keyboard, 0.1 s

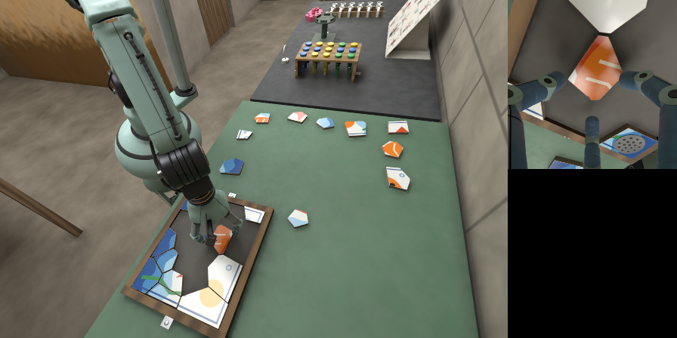R -165 551 281, 1 100 0, -96 1 29, 65, tips 0 -40 147, 35 21 147, -35 20 147. Base. Camera 596, -11 76 64, 99 14 0

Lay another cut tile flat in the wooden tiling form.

> d6 r3 w23 q5 z2 thumb 0 -1 0
